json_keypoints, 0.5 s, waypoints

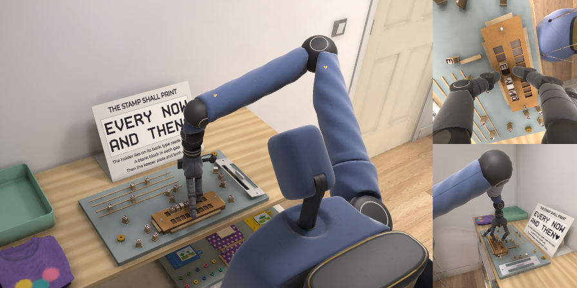R 641 -58 91, -3 -1 -100, -94 34 2, 73, tips 0 -20 177, 15 24 178, -15 126 155. Base. Camera -498 650 1310, 66 -46 -60, -54 -84 6
{"arm": {"points": [644.2, -56.6, 210.7, 684.7, -73.5, 89.8, 597.6, -41.5, 91.8], "thumb": [0.0, -20.0, 176.8], "index": [15.2, 24.3, 178.1], "middle": [-15.2, 126.3, 155.5]}, "base": [0.0, 0.0, 0.000]}

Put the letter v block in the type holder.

{"arm": {"points": [636.7, -4.1, 212.1, 675.5, 15.0, 90.9, 594.1, -29.2, 93.3], "thumb": [0.0, -19.9, 176.8], "index": [15.2, 24.2, 178.1], "middle": [-15.2, 126.5, 155.7]}, "base": [-0.1, 0.0, 0.000]}
